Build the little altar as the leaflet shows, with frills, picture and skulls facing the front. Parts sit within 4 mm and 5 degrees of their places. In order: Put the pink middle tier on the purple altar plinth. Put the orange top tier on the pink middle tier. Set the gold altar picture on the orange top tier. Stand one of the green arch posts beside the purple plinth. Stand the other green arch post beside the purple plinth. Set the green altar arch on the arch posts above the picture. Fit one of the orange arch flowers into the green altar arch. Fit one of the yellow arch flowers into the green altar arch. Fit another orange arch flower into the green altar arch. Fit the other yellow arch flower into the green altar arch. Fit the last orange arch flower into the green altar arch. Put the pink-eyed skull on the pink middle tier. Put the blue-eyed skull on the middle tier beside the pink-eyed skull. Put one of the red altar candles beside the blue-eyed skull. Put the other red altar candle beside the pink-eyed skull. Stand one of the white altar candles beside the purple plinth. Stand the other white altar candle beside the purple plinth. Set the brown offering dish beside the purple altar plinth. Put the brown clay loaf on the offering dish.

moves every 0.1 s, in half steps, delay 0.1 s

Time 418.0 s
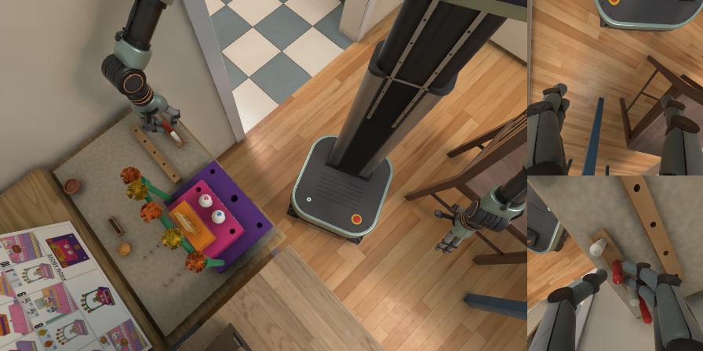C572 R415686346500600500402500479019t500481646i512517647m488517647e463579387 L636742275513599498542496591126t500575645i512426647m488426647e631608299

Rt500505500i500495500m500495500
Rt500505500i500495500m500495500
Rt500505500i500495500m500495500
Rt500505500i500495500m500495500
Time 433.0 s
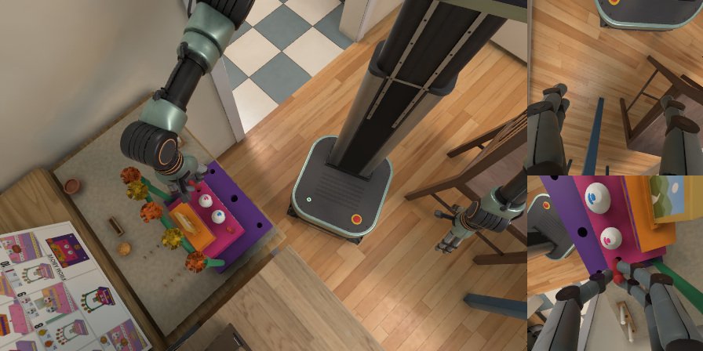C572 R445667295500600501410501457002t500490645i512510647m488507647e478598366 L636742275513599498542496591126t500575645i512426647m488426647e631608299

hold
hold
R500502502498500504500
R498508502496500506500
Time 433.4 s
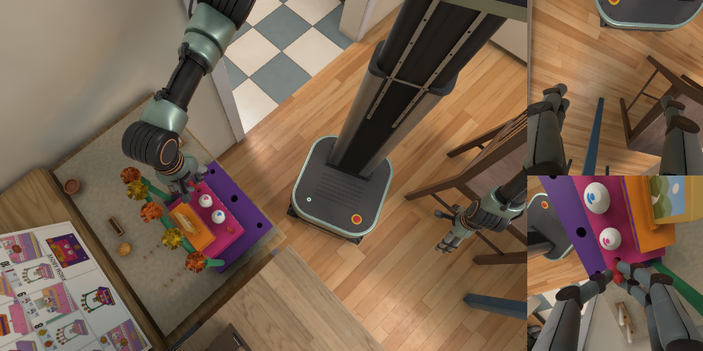C572 R445667295500600500410500456002t500490645i512510647m488507647e478598366 L636742275513599498542496591126t500575645i512426647m488426647e631608299

R498510502
R500508502
R502506502
R502508502
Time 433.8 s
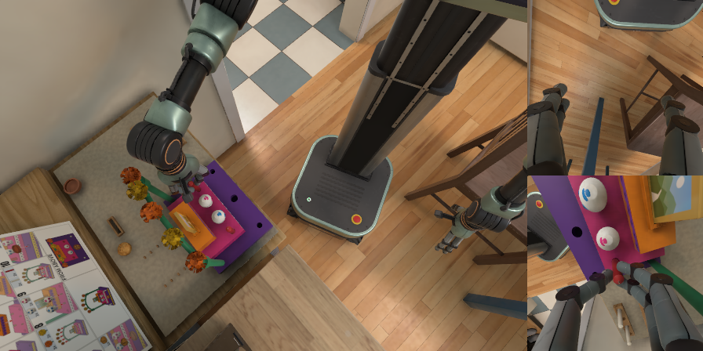C572 R445669295497600499410497456002t500490645i512510647m488507647e479599367 L636742275513599498542496591126t500575645i512426647m488426647e631608299

R500510502
R500510500
R502510502
R502508502
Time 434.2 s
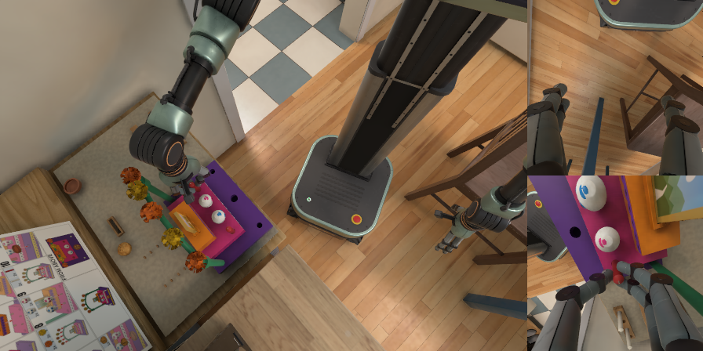C572 R445672295497600499410497456002t500490645i512510647m488507647e480599366 L636742275513599498542496591126t500575645i512426647m488426647e631608299

R502504502i500494497m500497498
hold
hold
hold
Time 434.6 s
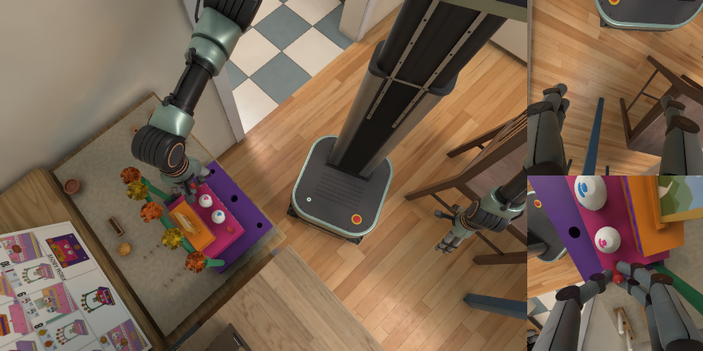C572 R445673295497600499410497456002t500490645i512510646m488507646e481600366 L636742275513599498542496591126t500575645i512426647m488426647e631608299

Rt500503499i500497499m500499500
Rt500499500i500500501m500500501
Rt500498500i500501500m500501500
Rt500497500i500502500m500503500
Rt500496500i500504499m500504499
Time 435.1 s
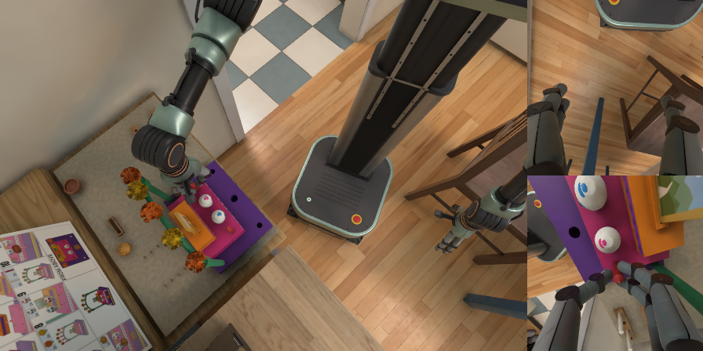C572 R445673295497600499410497456004t500488645i512511647m488508647e481600366 L636742275513599498542496591126t500575645i512426647m488426647e631608299

Rt500492500i500508500m500512500
Rt500491500i500512499m500517500
Ri500512499m500517500
Rt500496500i500507500m500510500
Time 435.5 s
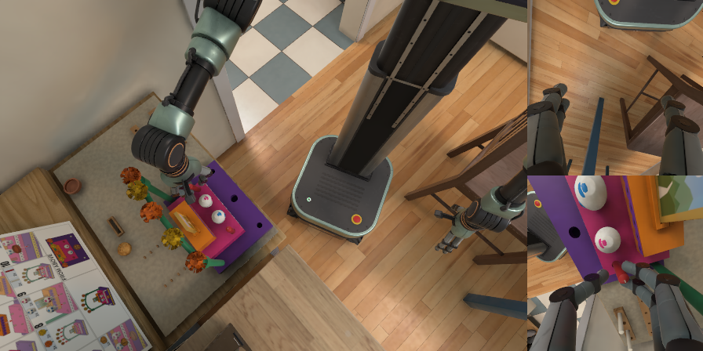C572 R445673295497600499410497456019t500481645i512519647m488517646e481600366 L636742275513599498542496591126t500575645i512426647m488426647e631608299

Ri500500501m500501500
R500492502m500497500
R500478502i500496500
R500464506
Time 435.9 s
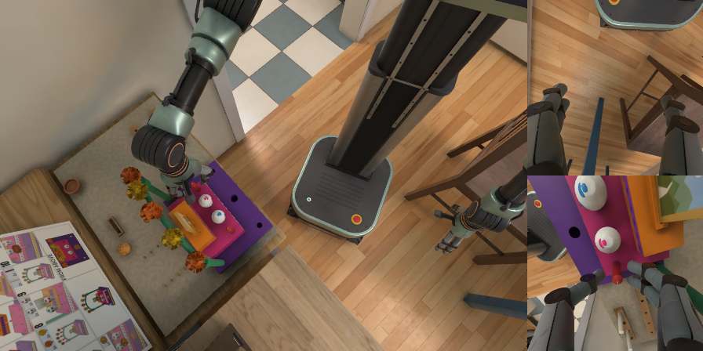C572 R445672295497600499410497456030t500477645i512524647m488524646e481599366 L636742275513599498542496591126t500575645i512426647m488426647e631608299

R495456514
R484466537
R465488566
R455506589502498498500
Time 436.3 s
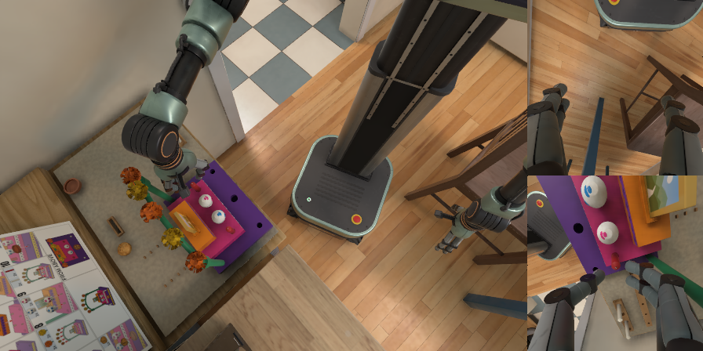C572 R443665298497600499410497456028t500477645i512522647m488523646e476596371 L637742275513599498542496591126t500575645i512426647m488426647e631608299

R451514595
R451514595500498498500
R451514595500498498500
R453512591
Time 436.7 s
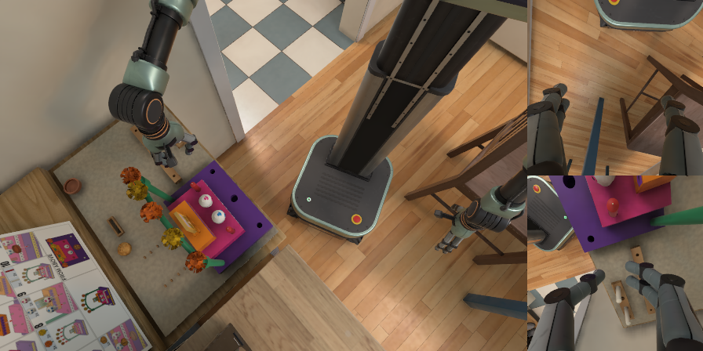C572 R434668316498600499411498455028t500477645i512522647m488523646e465582385 L636742275513599498542496591126t500575645i512426647m488426647e631608299

R453512591502500498500
R460516576
R471528556500500498500
R487528529
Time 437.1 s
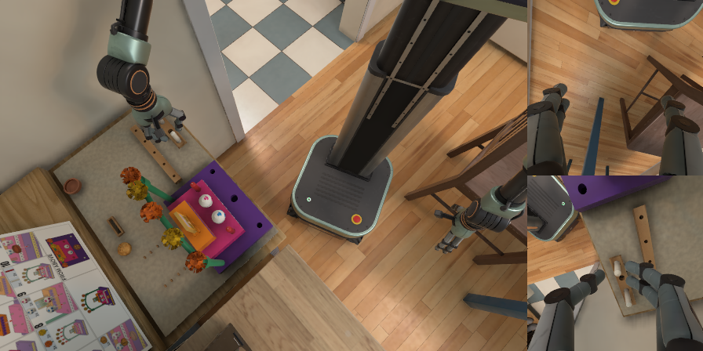C572 R424671334499600500411500455028t500477645i512522647m488523646e458568392 L636742275513599498542496591126t500575645i512426647m488426647e631608299

R497514510
R502502502
hold
hold
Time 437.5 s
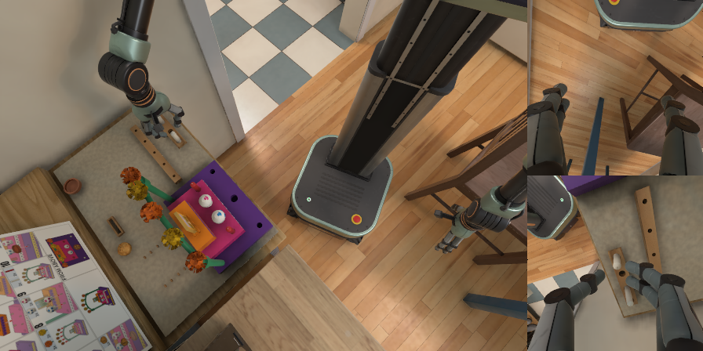C572 R422675338500600500411500454028t500477645i512522647m488523646e459570392 L636742275513599498542496591126t500575645i512426647m488426647e631608299

R500514500
R500532500500498500500
R500542500
R502540500
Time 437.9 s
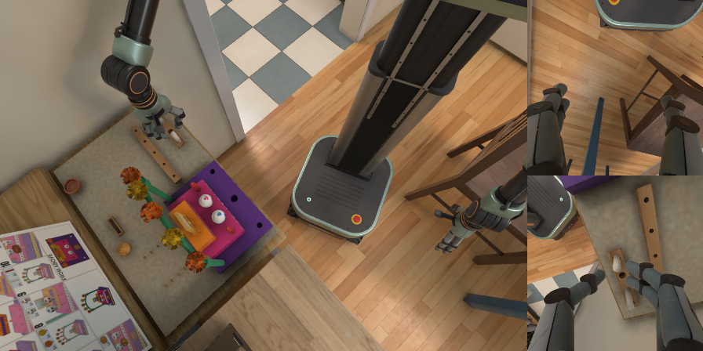C572 R422678338500600500411500454028t500477645i512522647m488523646e462574390 L636742275513599498542496591126t500575645i512426647m488426647e631608299

R502534500
R502522502
R502510502
hold
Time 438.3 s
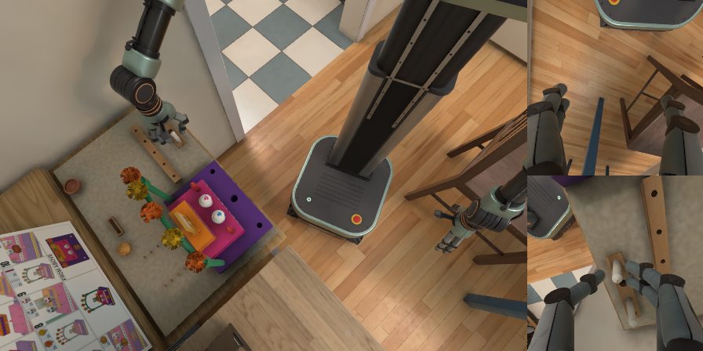C572 R422685338501600500411500454028t500477645i512522647m488523646e466581387 L636742275513599498542496591126t500575645i512426647m488426647e631608299

hold
hold
Rt500505500i500495500m500496500
hold
Rt500505500i500495500m500496500
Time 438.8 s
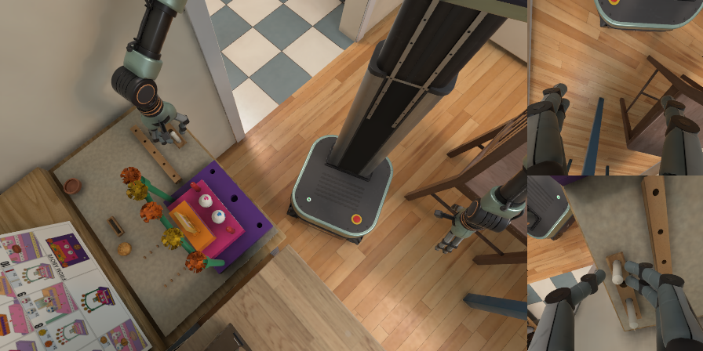C572 R422686338500600500411500454024t500479646i512520647m488521646e466581386 L636742275513599498542496591126t500575645i512426647m488426647e631608299

Rt500505500i500495500m500496500
Rt500505500i500495500m500496500
Rt500505500i500495500m500496500
Rt500505500i500495500m500496500
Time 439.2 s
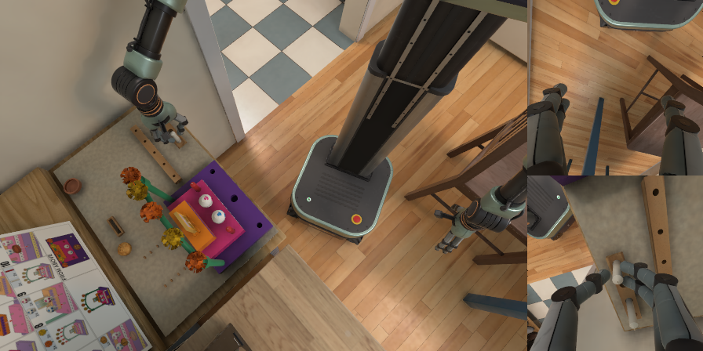C572 R422686338500600500411500454012t500486645i512514647m488516646e466581386 L636742275513599498542496591126t500575645i512426647m488426647e631608299

Rt500505500i500495500m500496500
Rt500505500i500495500m500496500
Rt500500499i500499500m500496501
Rt500502499i500498499m500499500
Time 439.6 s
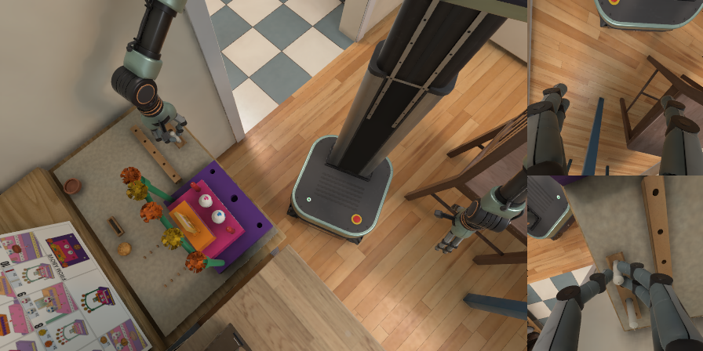C572 R422686338500600500411500454005t500490646i512511647m488513647e466581386 L636742275513599498542496591126t500575645i512426647m488426647e631608299

Rt500505498i500496498m500498499
Rt500508497i500495498m500498498
Rt500506498
R502492500
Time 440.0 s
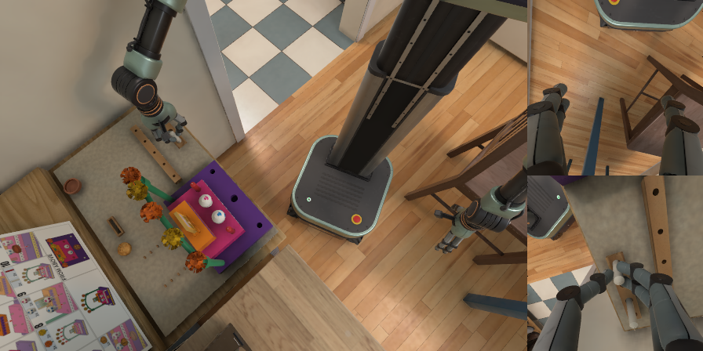C572 R422686338500600500411500454004t500491645i512510647m488513646e466581386 L636742275513599498542496591126t500575645i512426647m488426647e631608299

R502478500
R506462496500498500500m500496499
R511450489500494500500
R529452472500484500500
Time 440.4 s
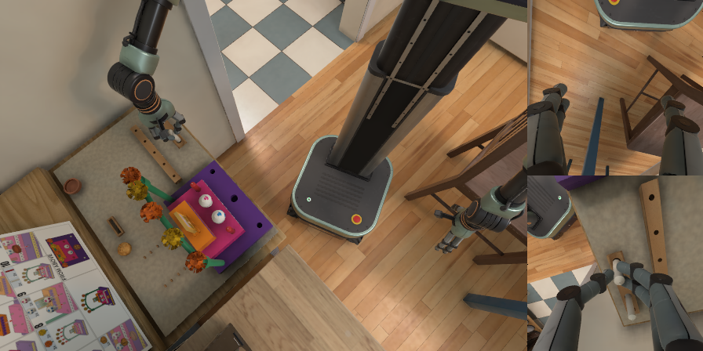C572 R423681337500600500412500453004t500491645i512510647m488513646e464578388 L636742275513599498542496591126t500575645i512426647m488426647e631608299

R553460451500472500500i500495498
R573468432500462500500
R576470426500458500500
R576472424500458500500
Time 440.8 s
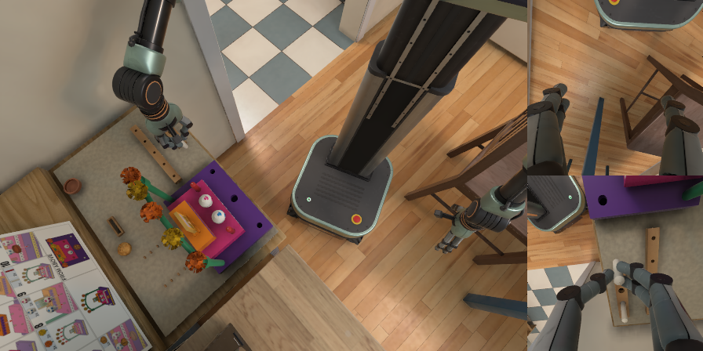C572 R433673327500600500423500436003t500491645i512510647m488512646e464576390 L636742275513599498542496591126t500575645i512426647m488426647e631608299

R578474422500456500500
R576478426500456500500
R576482424500456500500
R574488426500458500500
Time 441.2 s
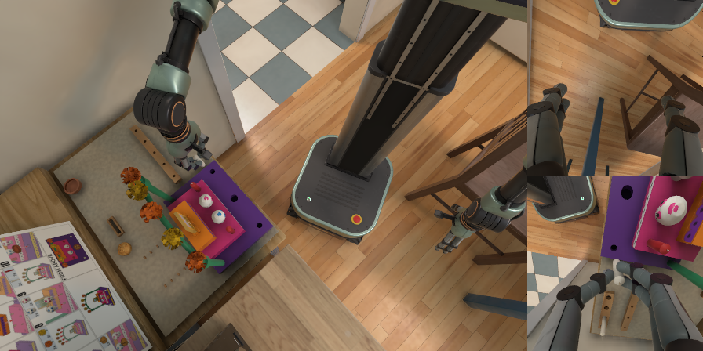C572 R448668311500600500447500415003t500491645i512510647m488512646e473588385 L636742275513599498542496591126t500575645i512426647m488426647e631608299

R576494424500458500500
R580498422500456500500
R578504424502456500500
R576508426502456500500
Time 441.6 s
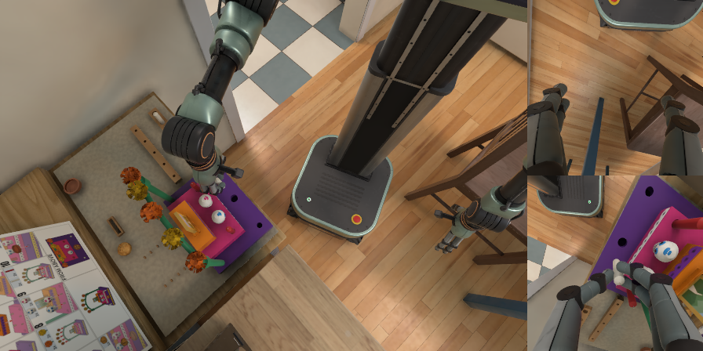C572 R464668295500600500475500403003t500491645i512510647m488512646e490602371 L636742275513599498542496591126t500575645i512426647m488426647e631608299

R578512424500456500500
R576514424498456500500
R572514428500458500500
R559520443500466500500
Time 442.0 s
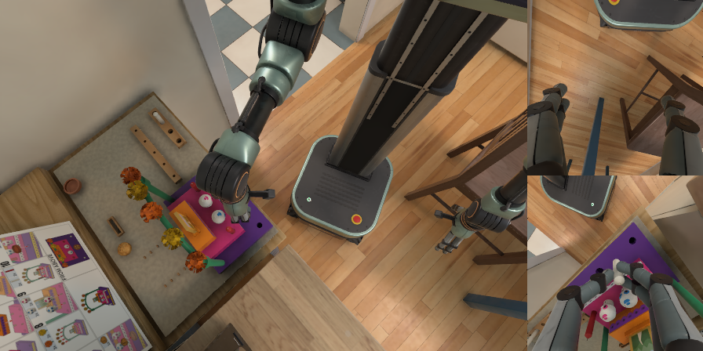C572 R479670279500600500506500400003t500491645i512510647m488512646e509608353 L637742275513599498542496591126t500575645i512426647m488426647e631608299

R538530464500478500500
R517530485498490500500
R506516498
hold
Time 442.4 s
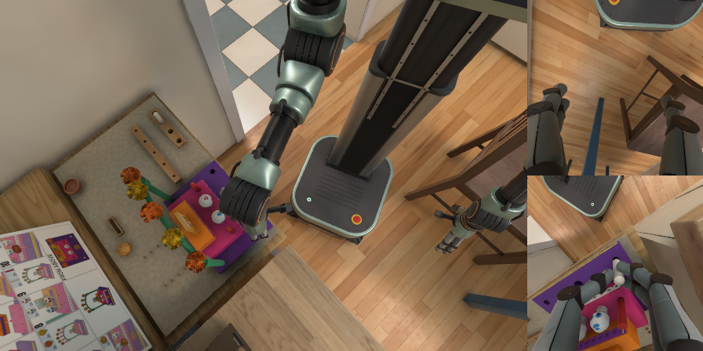C572 R486676271500600500520500402003t500491645i512510647m488512646e517608344 L637742275513599498542496591126t500575645i512426647m488426647e631608299

hold
hold
hold
R498500502
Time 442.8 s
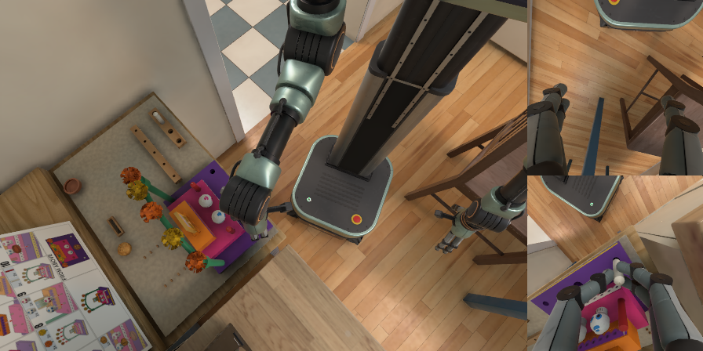C572 R486676272500600500520500402003t500491645i512510647m488512646e518608344 L637742275513599498542496591126t500575645i512426647m488426647e631608299

hold
hold
R498498502
hold
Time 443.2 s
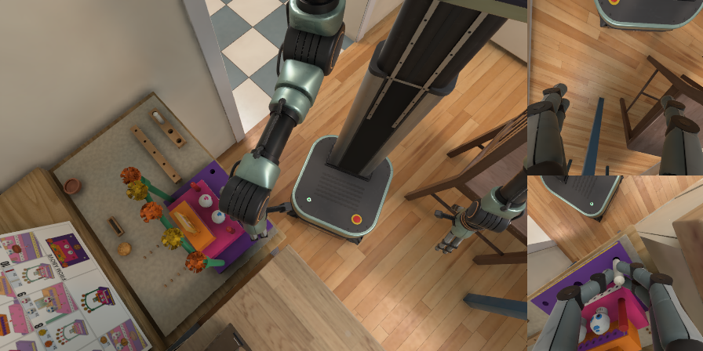C572 R486676272500600500520500402003t500491645i512510647m488512646e517608344 L637742275513599498542496591126t500575645i512426647m488426647e631608299

hold
R502502502
R502508504498500502500
R502510504i500496499m500495498
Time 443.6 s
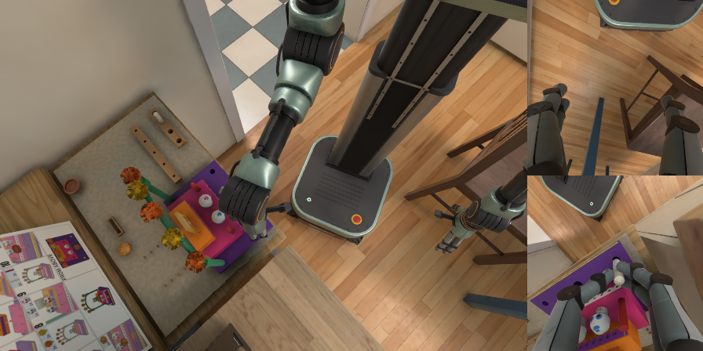C572 R485677272500600500520500402003t500491645i512510647m488512646e517608344 L637742275513599498542496591126t500575645i512426647m488426647e631608299

R502508504
R500506502
R500508500
R500510502
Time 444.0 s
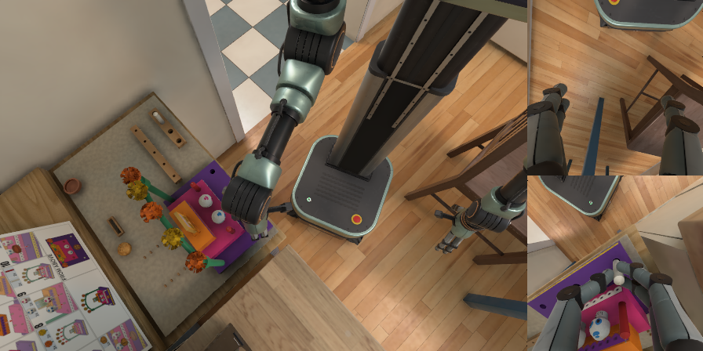C572 R486679272499600499520499402003t500491645i512510647m488512646e518608345 L637742275513599498542496591126t500575645i512426647m488426647e631608299

R500512502
R500512502
R498512502
R500508502
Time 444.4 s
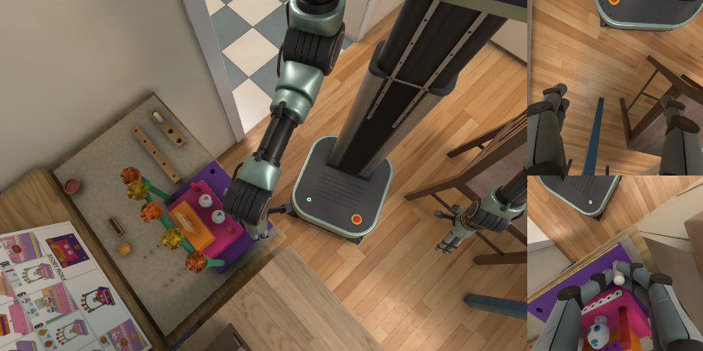C572 R486682272499600499520499402003t500490645i512510647m488512646e517608344 L637742275513599498542496591126t500575645i512426647m488426647e631608299

R500502502
hold
hold
Rt500502499i500498499m500498499
Rt500499500i500499500m500499500
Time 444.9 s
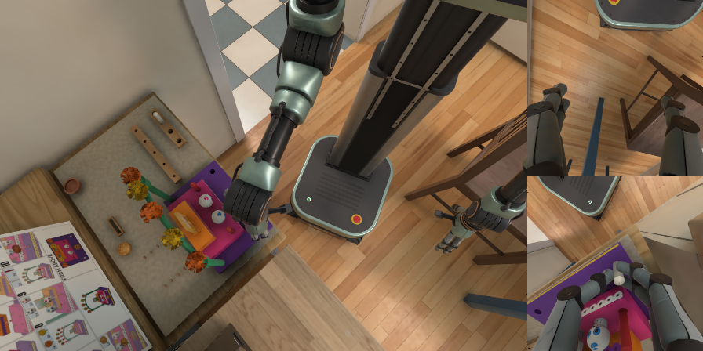C572 R486682272499600499520499402003t500490645i512510647m488512646e517608344 L637742275513599498542496591126t500575645i512426647m488426647e631608299

Rt500498500i500502500m500502500
Rt500498500i500503500m500503500
Rt500497500i500505500m500505500
Rt500492500i500510500m500509500
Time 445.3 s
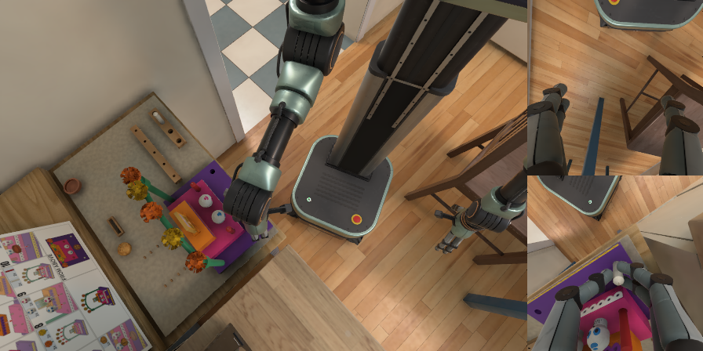C572 R486682272499600499520499402007t500488646i512511647m488513646e517608344 L637742275513599498542496591126t500575645i512426647m488426647e631608299

Rt500489500i500511500m500510500
Ri500508500m500505501
Ri500504500
Rm500499500
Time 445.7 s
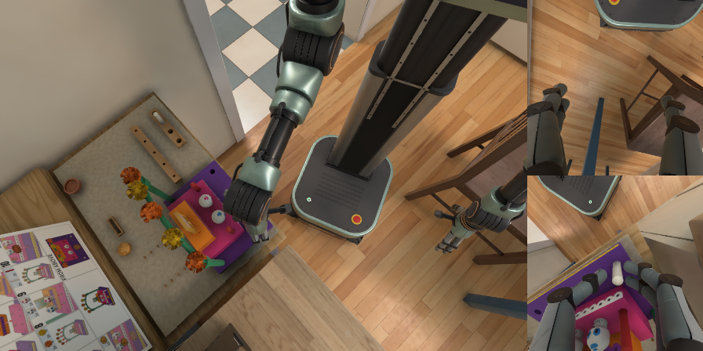C572 R486682272499600499520499402026t500478646i512521647m488522646e517608344 L637742275513599498542496591126t500575645i512426647m488426647e631608299

R500490502
R500476502
R494462508
R485452519
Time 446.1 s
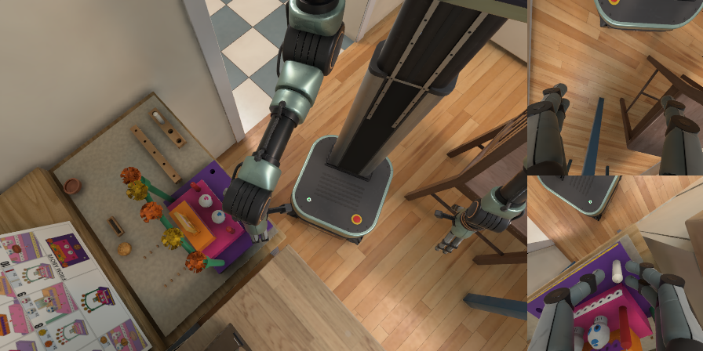C572 R485680272499600499520499402028t500477646i512522647m488522646e517608344 L637742275513599498542496591126t500575645i512426647m488426647e631608299

R464454540
R441468563
R422480580
R418490584
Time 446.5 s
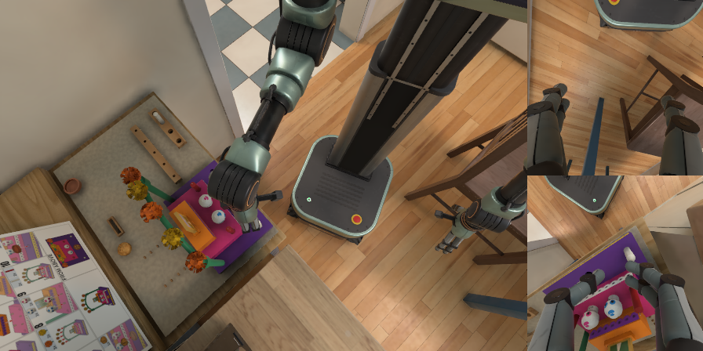C572 R479672279499600499520499402028t500477646i512522647m488521646e511608352 L637742275513599498542496591126t500575645i512426647m488426647e631608299

R418494584500498498500
R420498584
R420498582502500500500
R422498582
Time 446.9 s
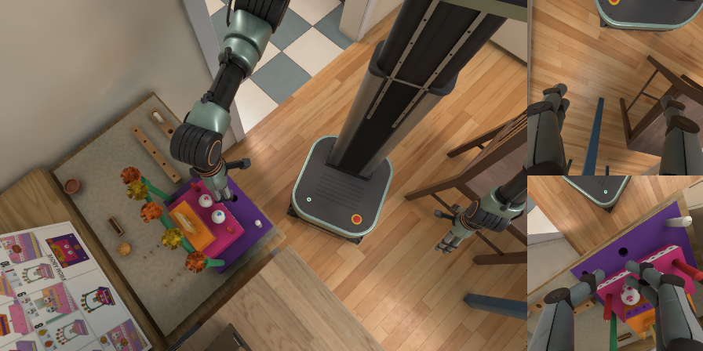C572 R462671296500600499521499402028t500477646i512522647m488521646e492603370 L636742275513599498542496591126t500575645i512426647m488426647e631608299

R422498582
R418498584
R418498584500498500500
R418498584
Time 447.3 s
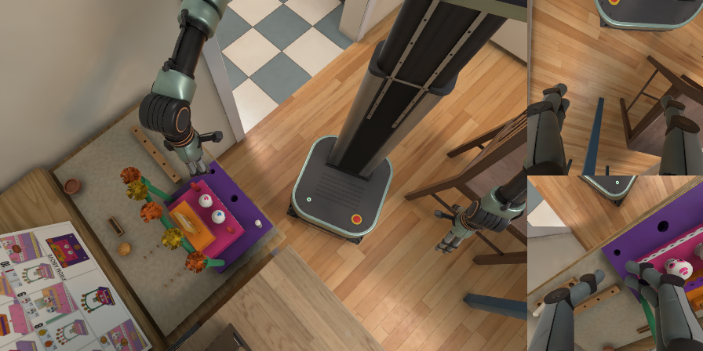C572 R446671313500600500520500402028t500477646i512522647m488521646e474589384 L636742275513599498542496591126t500575645i512426647m488426647e631608299

R422498582
R420498582
R422498582
R422498582
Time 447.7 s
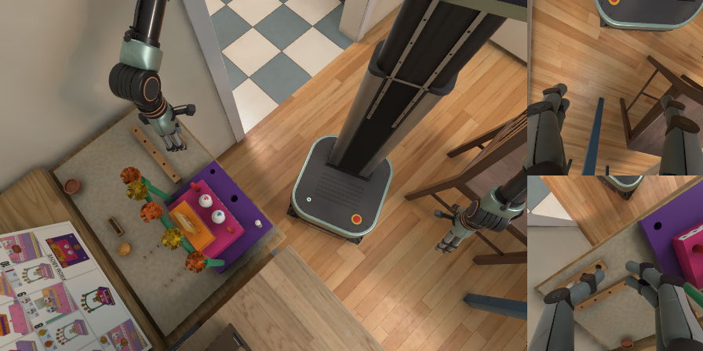C572 R429671331500600500521500402028t500477646i512522647m488521646e460571392 L636742275513599498542496591126t500575645i512426647m488426647e631608299

R420496582
R420496582
R430504572
R451520553
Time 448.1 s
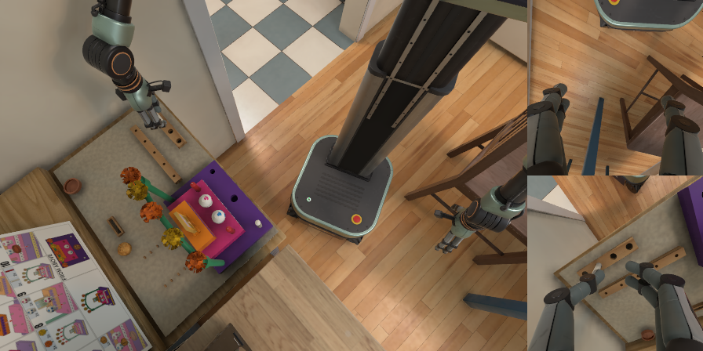C572 R413671348500600500521500402028t500477646i512522647m488521646e453560392 L636742275513599498542496591126t500575645i512426647m488426647e631608299

R476524529
R493512512
hold
hold
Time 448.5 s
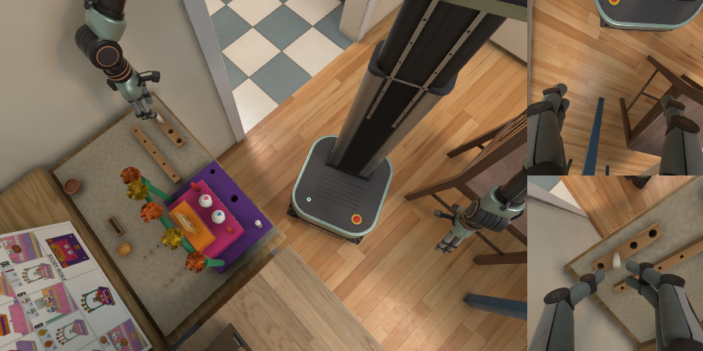C572 R406674355500600499521499402028t500477646i512522647m488521646e455564391 L636742275513599498542496591126t500575645i512426647m488426647e631608299

hold
hold
hold
R506498498
hold
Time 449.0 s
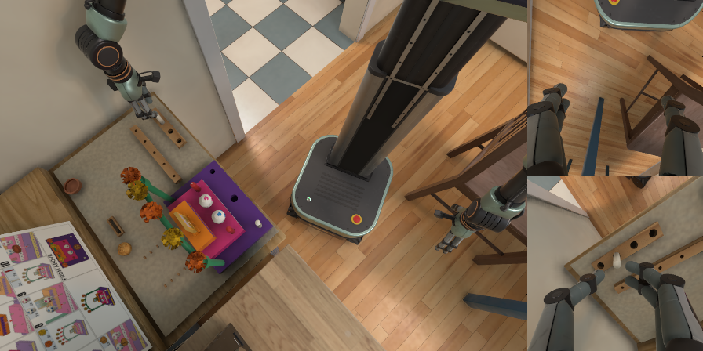C572 R406674355500600500521500402028t500477646i512522647m488521646e455564391 L636742275513599498542496591126t500575645i512426647m488426647e631608299

hold
hold
R502516502
R500534502
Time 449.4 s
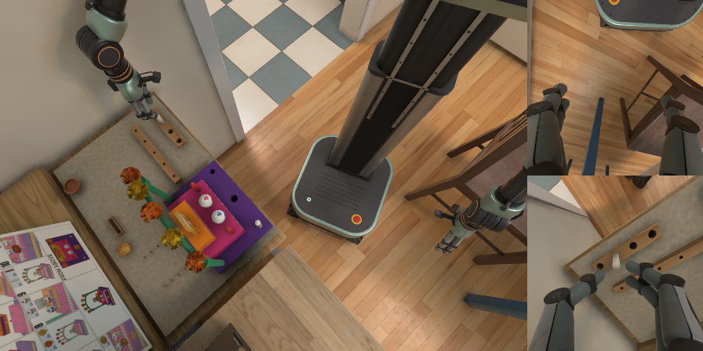C572 R406674355499600500521500402028t500477646i512522647m488521646e455564391 L636742275513599498542496591126t500575645i512426647m488426647e631608299

R502542502500500498500
R502540502
R502532500
R502524500
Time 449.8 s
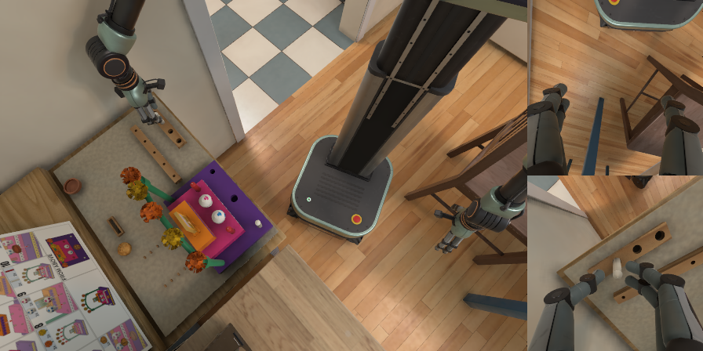C572 R406683355501600500521499402028t500477646i512522647m488521646e459574387 L636742275513599498542496591126t500575645i512426647m488426647e631608299

R502510500
hold
hold
hold
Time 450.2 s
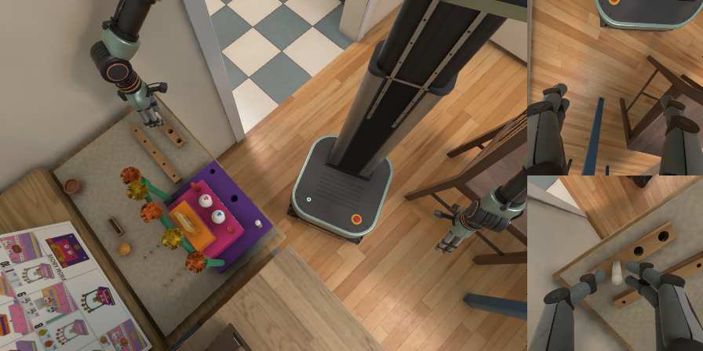C572 R406686355501600500521500402028t500477646i512522647m488521646e461577385 L636742275513599498542496591126t500575645i512426647m488426647e631608299

hold
Rt500505500i500495500m500496500
Ri500494500m500495500
Rt500505500i500494500
Rt500505500i500494500m500495500
Rt500505500i500494500m500495500
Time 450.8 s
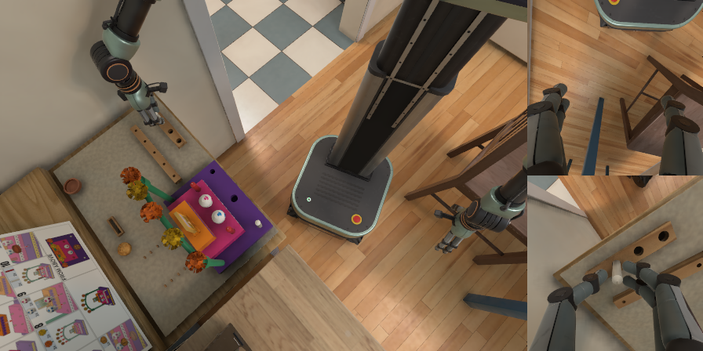C572 R406686355500600500521500402019t500481646i512517647m488517646e461577385 L636742275513599498542496591126t500575645i512426647m488426647e631608299

Rt500505500i500494500m500495500
Rt500505500i500494500m500495500
Rt500505500i500494500m500495500
Rt500505500i500494500m500495500
